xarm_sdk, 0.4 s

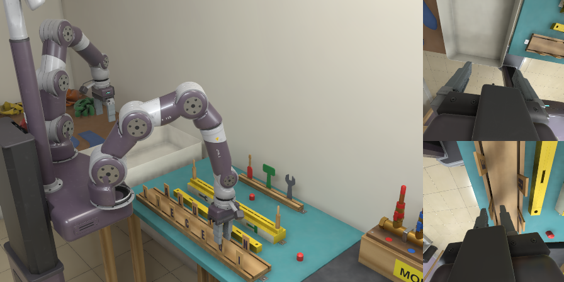R 345 -358 924, -8 0 -100, 100 0 -8, 29. L 334 347 1150, 0 0 -100, 0 -100 0, 94. Base. Camera -475 -1314 1860, 58 70 -42, 77 -64 -2
right.set_servo_cartesian([345.1, -357.6, 924.0, -175.4, 0.0, 90.0])
right.set_gripper_position(263)
left.set_servo_cartesian([333.8, 347.0, 1149.9, 179.9, 0.1, 0.0])
left.set_gripper_position(850)
base.move(0.0, 0.0, 0.0)

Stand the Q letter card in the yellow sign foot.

right.set_servo_cartesian([343.0, -356.8, 915.2, -175.5, 0.0, 90.0])
left.set_servo_cartesian([333.4, 347.2, 1149.9, 179.9, 0.1, 0.0])
base.move(-0.2, 0.2, 0.0)
